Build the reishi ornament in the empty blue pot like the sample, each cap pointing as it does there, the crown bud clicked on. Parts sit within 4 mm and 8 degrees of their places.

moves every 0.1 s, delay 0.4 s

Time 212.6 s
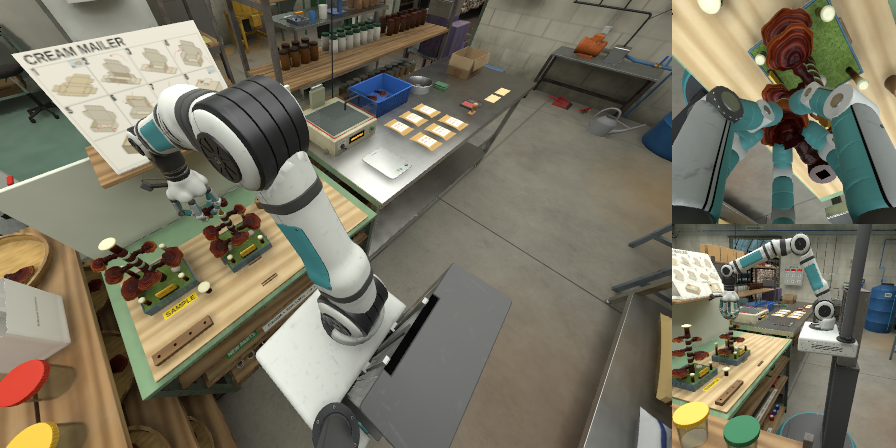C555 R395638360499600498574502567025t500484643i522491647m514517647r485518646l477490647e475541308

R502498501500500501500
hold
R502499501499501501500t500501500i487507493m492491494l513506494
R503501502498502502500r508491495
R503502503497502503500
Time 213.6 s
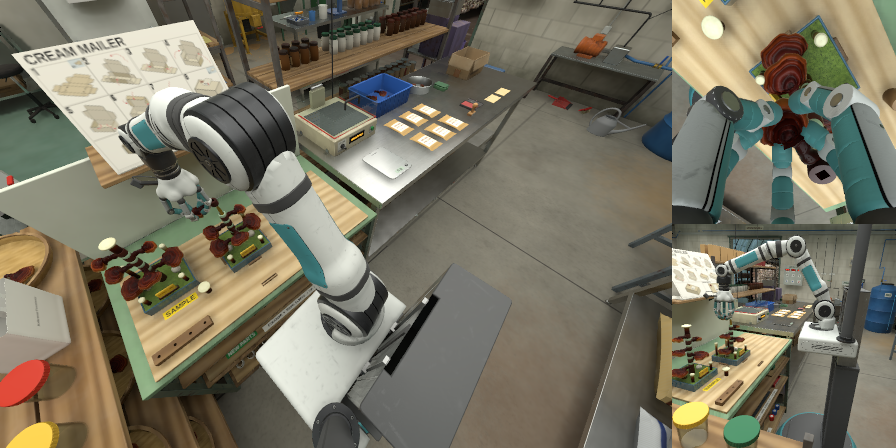C555 R391638361494600495576508564025t500484643i522490647m514517646r485518646l477490647e474541310

R501511500
R501514500
R502514500501501500500
R501511500i488507494m493493495r508493495l512507494
R501506500i495503497m497497498r504497498l505503497
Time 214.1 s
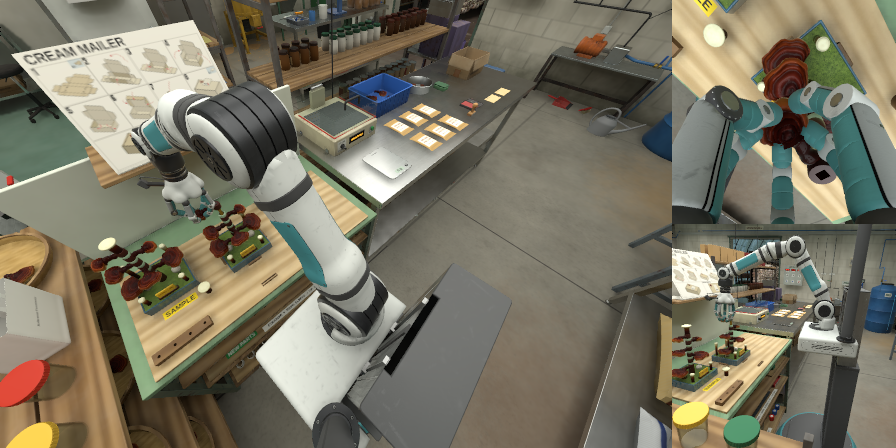C555 R392643361492599493577511563024t500484643i522490647m514516646r485518646l477490647e474542311

R501503500500499500500i501500500m500501500r499500500l499500500
Rt500499500
R502499500500500500500t500498500i501500500m500501500r500501500l499500500
R502499500m500501500r500501500l499500500
Rt500497501i502499500m501502500r499502500l498499500
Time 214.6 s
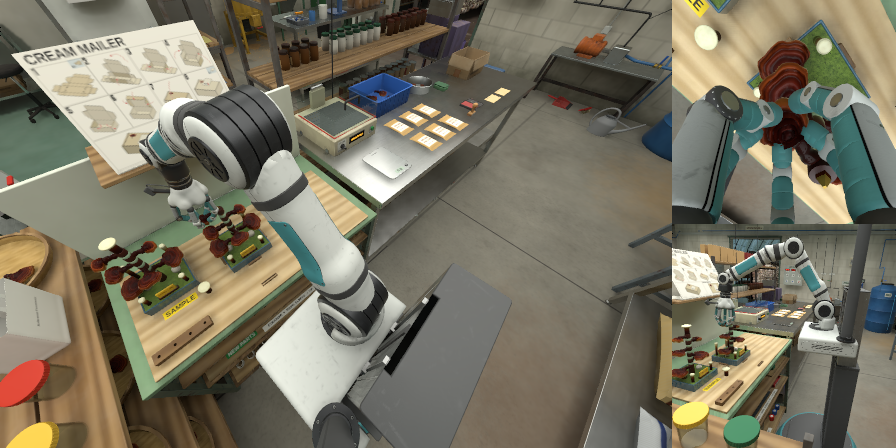C555 R391649361492599494578510562025t500484643i522490647m514517646r485518646l477490647e472543312

Rt500493502i506498500m504506500r497505500l494499500
Rt500487503i509498500m505509500r496508500l492499500
Rt500485502i510499499m505509500r496509500l491499499
Rt500489501r497506500
Rt500494501
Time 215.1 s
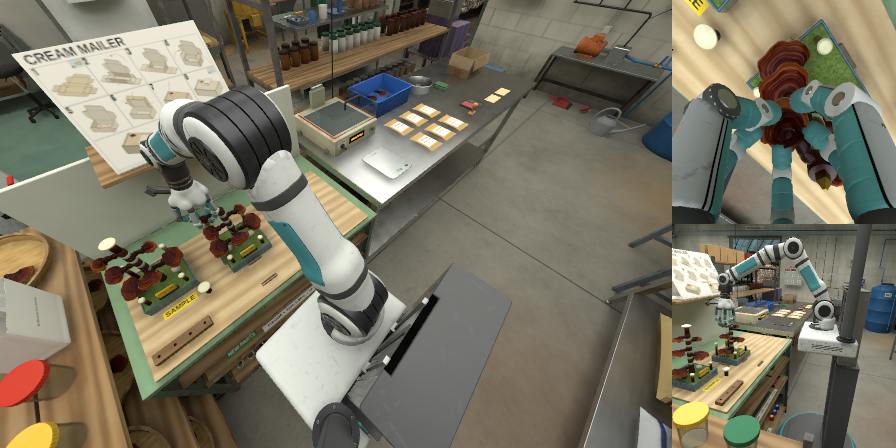C555 R392649361492600494577510562030t500482643i523490647m516519646r483520647l475489647e472543312

R501497500t500497501m501502500l498500500
R501492500
R501486499t500497500i502500500m501502500r499502500l498500500
R500481493500498500500t500496500i503500500m502503500r499503500l497500500
R498480485500496499500t500497500
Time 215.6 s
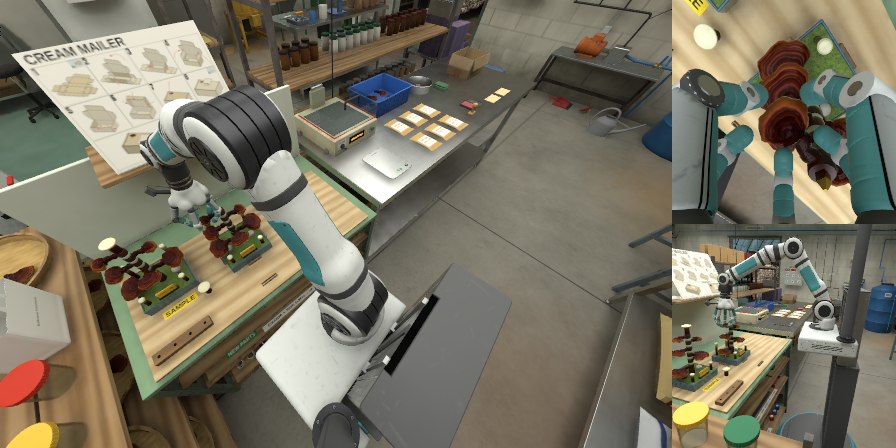C555 R392649361492600494578510562054t500465646i534488646m521528646r479529647l466488646e472543312

R495487471501492499500
R492499459501489499500
R491516456501487499500
R492530461501486498500
R494540468502486499500
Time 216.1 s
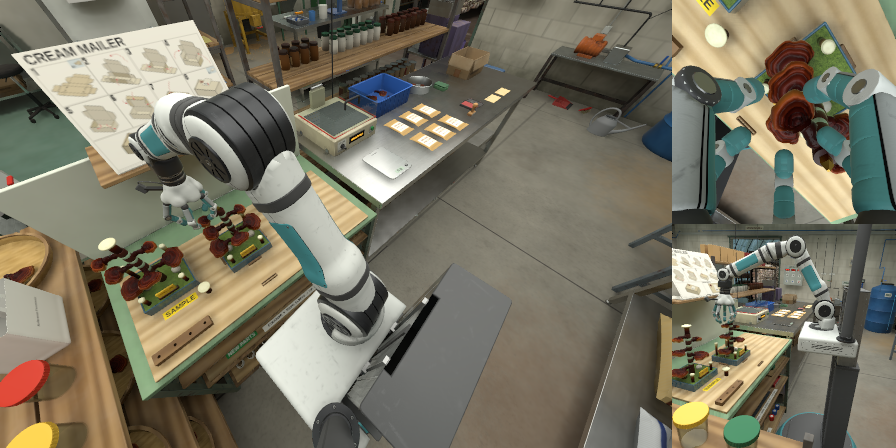C555 R390641357493600494575509566061t500461646i537488646m523531646r478531647l463488646e474541308

R496545474502486499500
R497547478501485499500
R496548480501485499500
R496549481502486500500
R495548482502487500500
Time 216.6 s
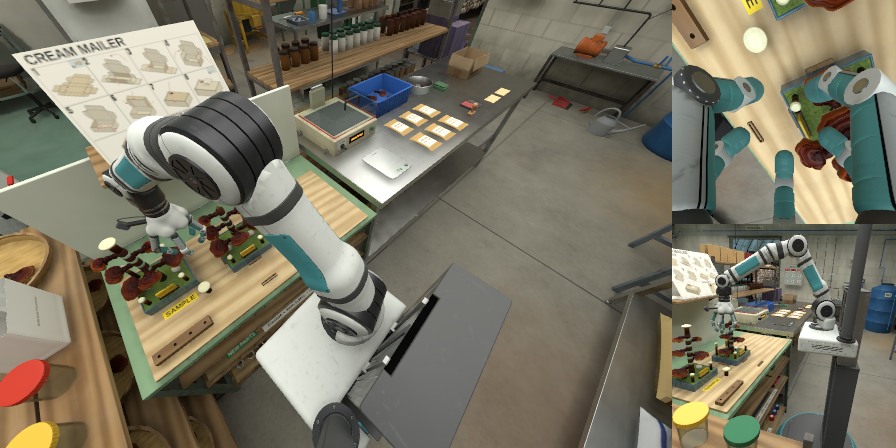C555 R386655336497600496556505582062t500461646i537488646m523532646r477532647l463488646e468543303

R495545484501488500500
R496539487501489500500
R498526491501493500500
R499515495
R500506498500500501500
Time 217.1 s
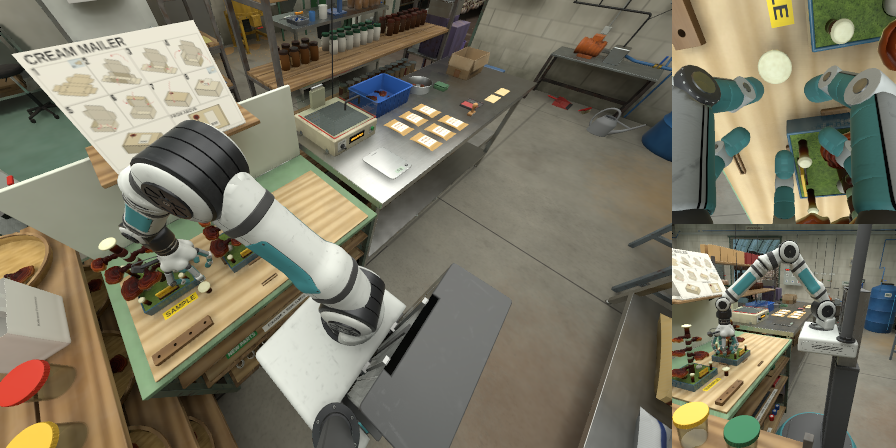C555 R382682326500600499533501594062t500461646i537488646m523532646r477532647l463488646e454553303

R501501499500500501500
hold
hold
hold
R501499501
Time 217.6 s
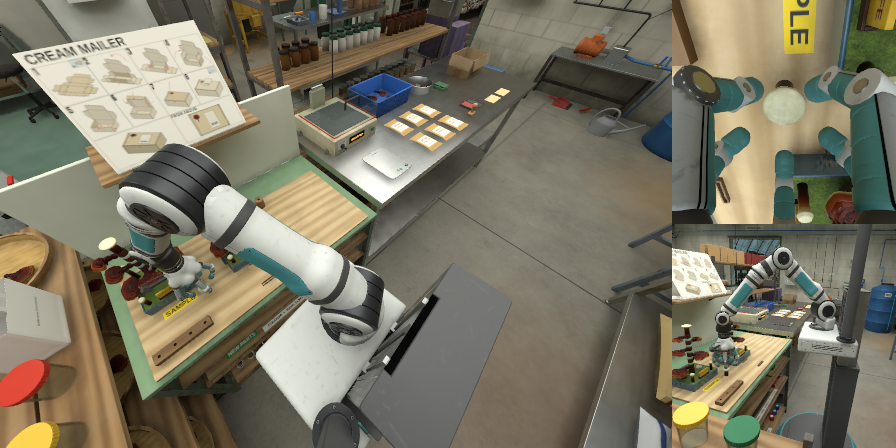C555 R381693323500600500525500597062t500461646i537488646m523532646r477532647l463488646e449557303

R501502501t500503500i497501500m498497500r501497500l503501500
R502505501t500503499i495501499m497496499r503495499l505501499
R502511501t500501500i499500500m499500500r500499500l501500500
R502515501t500503500i498501500m499498500r502498500l503501500
R501513500t500506501i495502501m497496501r503496501l505502501
R501508500t500509500i492503500m495493500r505493500l508503500
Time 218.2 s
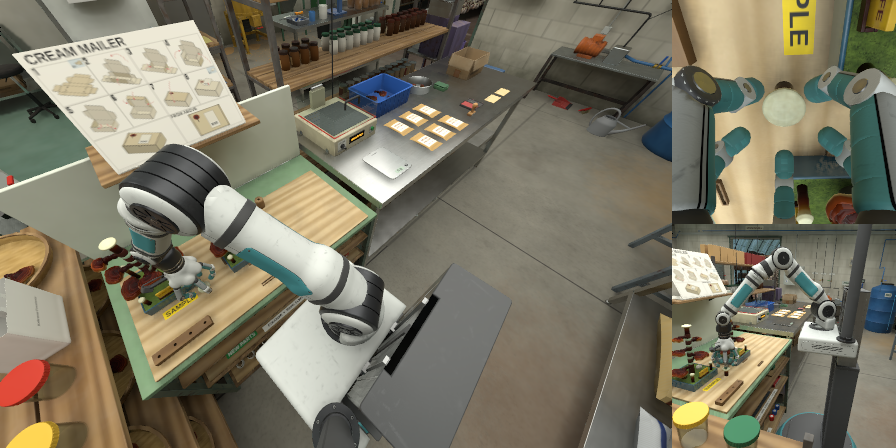C555 R381694323500600500525500597058t500463646i535489646m522530646r478530646l465489646e449557303

Rt500510500i489503500m493491500r506491500l510503500
Rt500501499i498501499m499498499r502498499l503501499
Rt500505498i492502497m495493497r505493497l508502497
Rt500510495i486504493m492489493r509487492l514504493
Rt500514494i481506491m489485491r512484490l519506491
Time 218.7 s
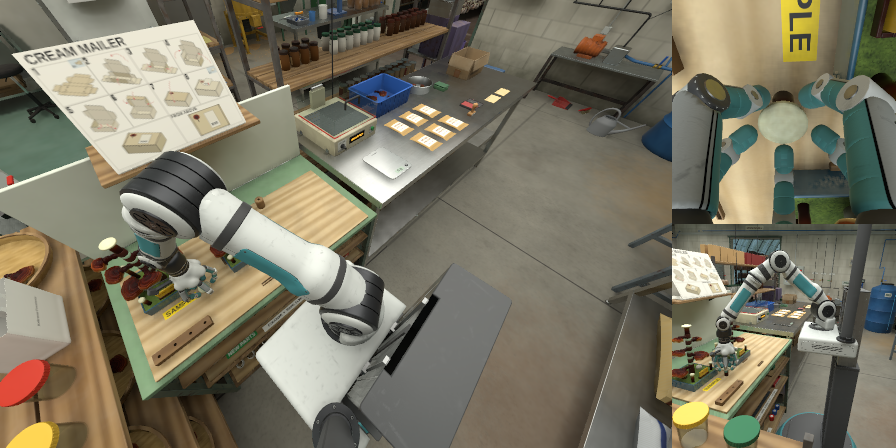C555 R381700323500600500525500597041t500472646i528491647m517524647r483523647l472491647e446561304

Rr511485491
Rl517506491
hold
hold
R501493501
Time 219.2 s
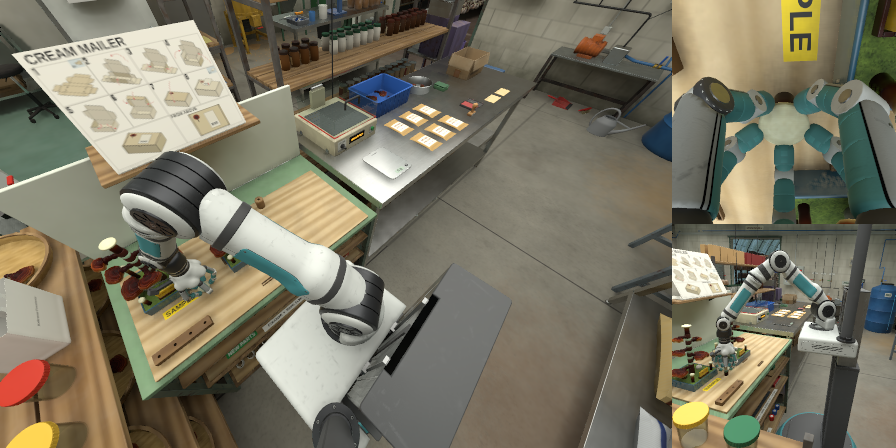C555 R381700323500600500525500597035t500474645i525492646m515521645r485521645l476492645e446561304

R502485502
R504473505
R506462509
R507453513
R508449516
R509448517
R509448518
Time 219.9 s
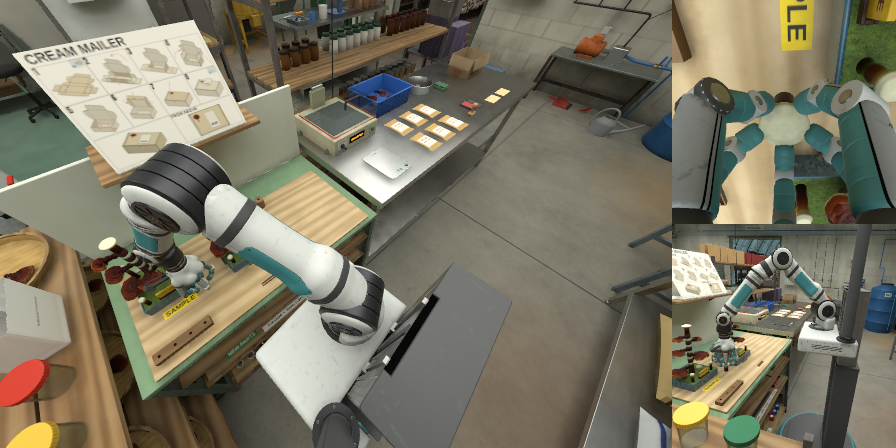C555 R382689325500600500525500597035t500474645i525492646m515521645r485521645l476492645e452555304

R509449519
R510449520
R510450521
R511450522
R512452524
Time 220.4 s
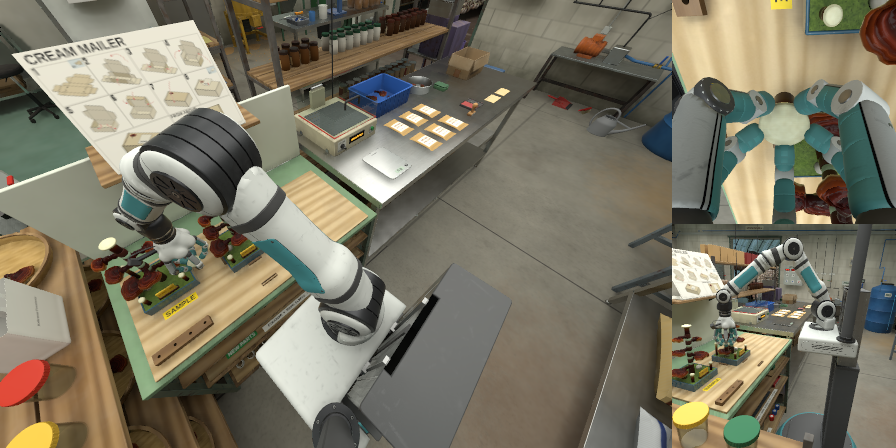C555 R386662334500600500525500597035t500474645i525492646m515521645r485521645l476492645e466544303

R514454527i482505491r509485492l516507492
R516459533
R518465537
R520477542
R520488543
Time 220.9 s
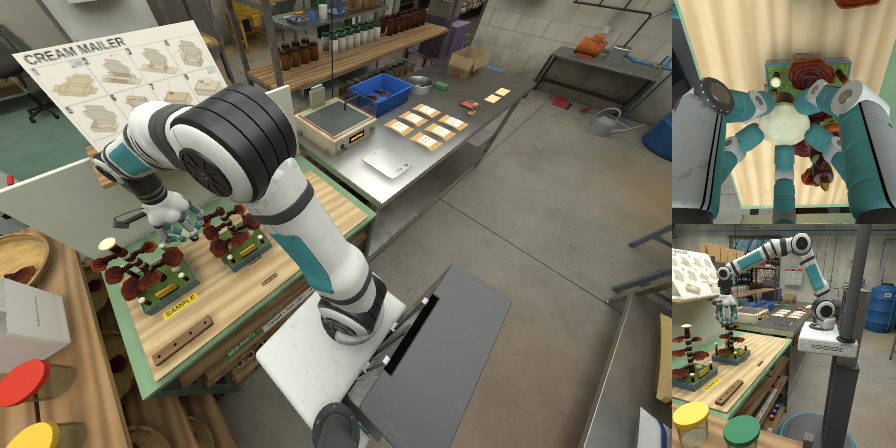C555 R392636347500600500525500597035t500474645i525492646m515521645r485521645l476492645e477538303

R517501535
R512511524
R507516512
R503516504
R501514500
